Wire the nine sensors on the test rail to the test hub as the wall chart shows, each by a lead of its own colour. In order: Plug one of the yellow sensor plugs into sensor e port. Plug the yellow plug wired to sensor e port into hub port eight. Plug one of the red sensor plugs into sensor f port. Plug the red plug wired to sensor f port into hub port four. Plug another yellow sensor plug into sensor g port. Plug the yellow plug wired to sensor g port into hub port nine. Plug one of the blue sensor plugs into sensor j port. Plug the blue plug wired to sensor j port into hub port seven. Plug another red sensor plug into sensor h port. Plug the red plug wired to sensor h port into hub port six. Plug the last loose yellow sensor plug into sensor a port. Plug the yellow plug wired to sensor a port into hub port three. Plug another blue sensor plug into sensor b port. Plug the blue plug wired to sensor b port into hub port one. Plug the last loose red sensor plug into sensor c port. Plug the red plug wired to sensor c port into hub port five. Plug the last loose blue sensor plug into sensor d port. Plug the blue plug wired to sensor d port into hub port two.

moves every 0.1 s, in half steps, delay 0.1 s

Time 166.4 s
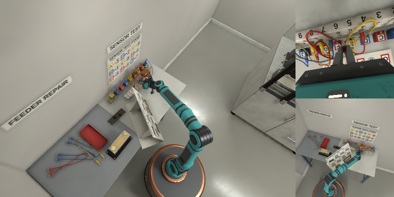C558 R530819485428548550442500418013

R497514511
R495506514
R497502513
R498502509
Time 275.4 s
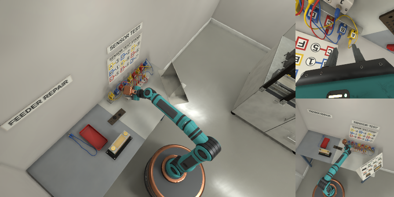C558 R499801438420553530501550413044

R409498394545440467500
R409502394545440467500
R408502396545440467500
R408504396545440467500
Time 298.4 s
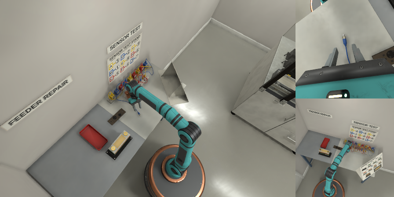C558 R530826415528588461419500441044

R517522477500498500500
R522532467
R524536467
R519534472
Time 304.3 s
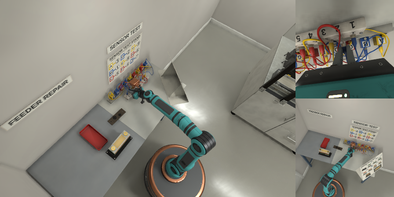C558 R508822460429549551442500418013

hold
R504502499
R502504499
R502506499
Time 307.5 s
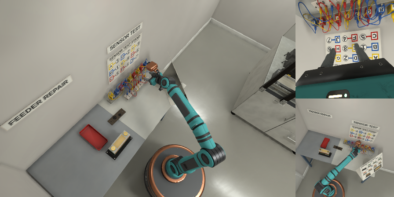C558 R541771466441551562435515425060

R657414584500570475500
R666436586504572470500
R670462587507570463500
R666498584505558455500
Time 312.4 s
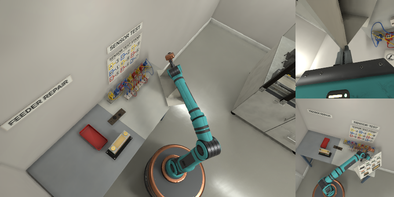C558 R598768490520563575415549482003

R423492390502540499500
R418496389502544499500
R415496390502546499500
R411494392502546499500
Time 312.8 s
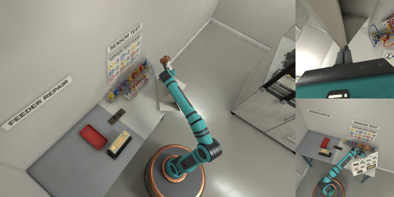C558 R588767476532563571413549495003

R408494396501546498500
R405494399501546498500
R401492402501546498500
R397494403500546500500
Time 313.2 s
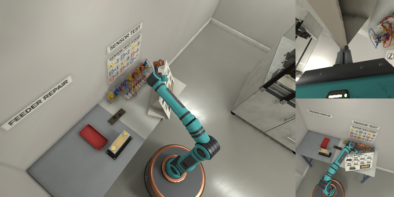C558 R573766459550563560415549519003

R394494406502546499500
R395498410501542498500
R403504416501534498500
R413514424499526498500
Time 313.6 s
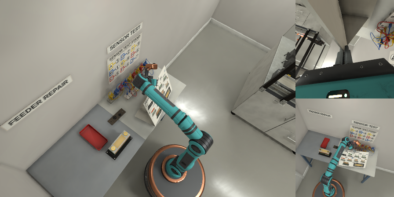C558 R558766445562563547422549538003

R429522438499516498500
R448530452
R464530468
R480528480
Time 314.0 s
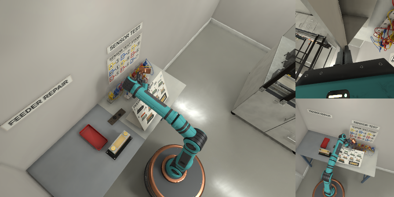C558 R546769435567562539427549547003

R491522490
R499516496
R499508498
hold
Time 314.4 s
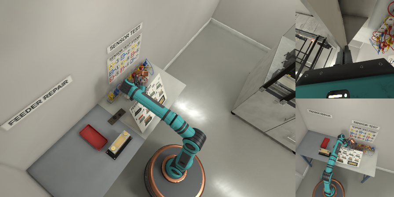C558 R543773433568563539427550547003

hold
hold
R502498499502500499537
hold
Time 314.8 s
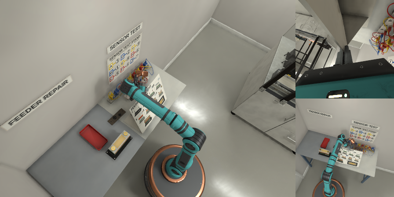C558 R543774433568563538427550547003

hold
hold
hold
hold
R498490501502500501520
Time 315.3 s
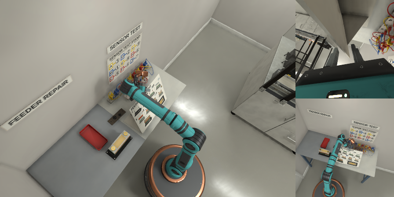C558 R543774433568563539427550547040

R491474505503500505500
R484448510509498510500
R479422514512496515500
R477398516519486516500
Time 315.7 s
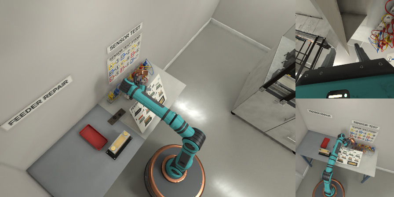C558 R541770434566563540426547548060

R480378518520472513500
R482374517521464509500
R485380514519462503500
R487400514515468502500
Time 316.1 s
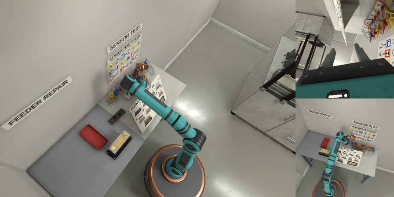C558 R538755436557564552418538543060

R487426512511478501500
R488450509507488502500
hold
R497484503
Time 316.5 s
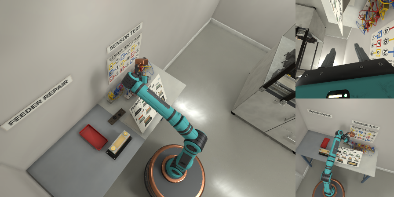C558 R536742439548560564412534534060

R500492500
hold
hold
hold
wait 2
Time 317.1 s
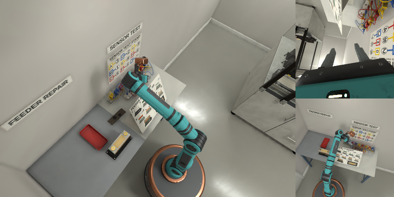C558 R535741439548560564412534534060

R504498501
hold
hold
hold
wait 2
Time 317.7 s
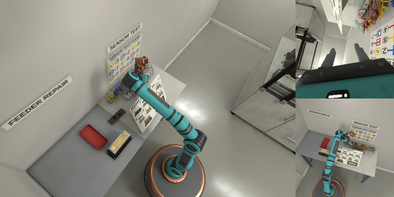C558 R535741439548560564412534534060

hold
hold
hold
hold
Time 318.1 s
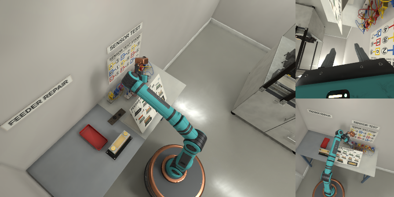C558 R535741439548560564412534534060

hold
hold
hold
hold
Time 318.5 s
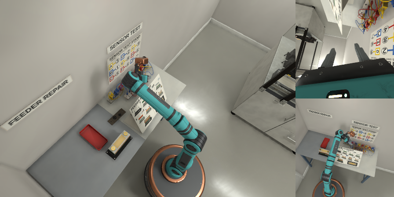C558 R535741439548560564412534534060

done
